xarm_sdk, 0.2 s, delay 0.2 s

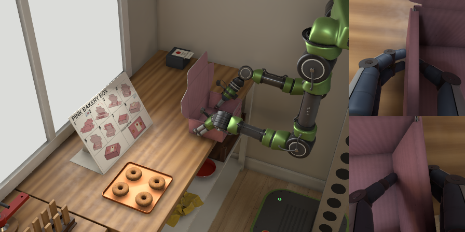R 557 -125 30, 51 -15 -85, -4 -99 15, 26, tips 0 -23 143, 12 21 145, -12 20 145. L 566 128 30, 68 -2 -73, -3 -100 0, 3, tips 0 13 143, 12 -8 145, -12 -7 145. Base. Camera -69 1696 1414, 35 -71 -61, -90 -44 0
right.set_servo_cartesian([557.0, -124.9, 29.9, 169.7, -30.7, 3.0])
right.set_gripper_position(177)
right.move_thumb(0.0, -23.1, 143.4)
right.move_index(11.5, 20.6, 145.4)
right.move_middle(-11.5, 19.8, 145.1)
left.set_servo_cartesian([565.8, 127.8, 30.4, 179.8, -42.7, -1.8])
left.set_gripper_position(23)
left.move_thumb(0.0, 13.1, 142.6)
left.move_index(11.5, -7.6, 145.4)
left.move_middle(-11.5, -7.1, 145.5)
base.move(0.0, 0.0, 0.0)

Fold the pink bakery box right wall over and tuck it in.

right.set_servo_cartesian([557.2, -131.8, 30.5, 184.2, -32.5, -4.7])
right.set_gripper_position(48)
right.move_thumb(0.0, -10.5, 139.9)
right.move_index(11.5, 7.3, 142.2)
right.move_middle(-11.5, 7.0, 141.9)
left.set_servo_cartesian([565.7, 126.7, 25.0, 179.9, -44.1, -2.0])
left.set_gripper_position(0)
left.move_thumb(0.0, -7.5, 131.9)
left.move_index(11.5, 10.2, 136.5)
left.move_middle(-11.5, 9.7, 137.4)
base.move(0.0, -0.1, 0.0)
